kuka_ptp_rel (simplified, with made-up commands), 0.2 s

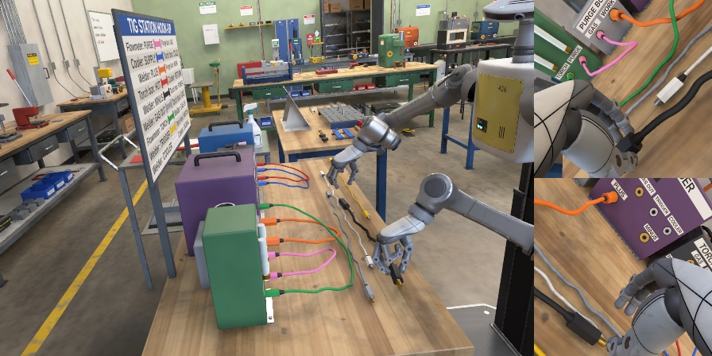R joints 42 46 -60 129 21 -98 66, 566 -172 96, 2 -21 -98, 100 10 0, 37, tips 14 24 134, 25 77 135, 7 77 135, -11 43 72. L joints 14 48 -31 128 16 -84 39, 549 317 48, 3 21 -98, -99 12 0, 20, tips 16 -32 134, 26 -67 135, 7 -68 135, -12 -47 60. Torso joints 800. Base. Camera 864 1138 650, -1 -93 -36, -99 5 -9

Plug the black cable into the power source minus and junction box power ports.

R: PTP_REL {A1 -1.15, A2 -1.52, A3 -1.75, A4 -1.66, A5 -2.63, A6 1.06, A7 0.47}
R: GRIP(33.7)
R: SET_thumb({thumb_x 0.2, thumb_y 1.1, thumb_z 0.0})
R: SET_index({index_x -0.6, index_y 1.3, index_z 0.0})
R: SET_middle({middle_x 0.0, middle_y -0.3, middle_z 0.5})
L: GRIP(4.9)
